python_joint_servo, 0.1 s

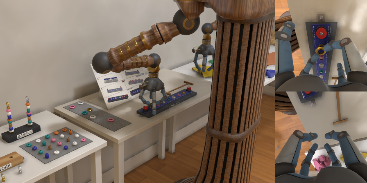R joints 107 90 -122 137 65 -69 103, 318 -497 146, 0 0 -100, 37 -93 0, 42, tips 0 -31 179, 31 1 179, 0 31 179, -31 0 179. L joints 40 65 -123 128 50 -83 -43, 379 57 47, 0 0 -100, 78 62 0, 29, tips 0 24 163, 116 0 177, 0 -25 163, -116 0 176. Torso joints 481. Base. Camera -726 1727 942, 55 -75 -38, -81 -59 1
right.servo_j([1.866, 1.573, -2.135, 2.392, 1.133, -1.196, 1.801])
right.gripper.move(0.042)
right.move_thumb(0.000, -0.031, 0.179)
right.move_index(0.031, 0.001, 0.179)
right.move_middle(0.000, 0.031, 0.179)
right.move_ring(-0.031, 0.000, 0.179)
left.servo_j([0.691, 1.132, -2.146, 2.237, 0.868, -1.441, -0.745])
left.gripper.move(0.029)
left.move_thumb(0.000, 0.024, 0.163)
left.move_index(0.116, 0.000, 0.177)
left.move_middle(0.000, -0.025, 0.163)
left.move_ring(-0.116, 0.000, 0.176)
torso.move(0.481)
base.move(0.000, 0.000, 0.000)

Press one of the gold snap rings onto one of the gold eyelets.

right.gripper.move(0.041)
right.move_thumb(0.000, -0.030, 0.178)
right.move_ring(-0.030, 0.000, 0.179)
left.servo_j([0.697, 1.132, -2.154, 2.228, 0.864, -1.431, -0.754])
left.gripper.move(0.014)
left.move_thumb(0.000, 0.018, 0.159)
left.move_middle(0.000, -0.016, 0.157)
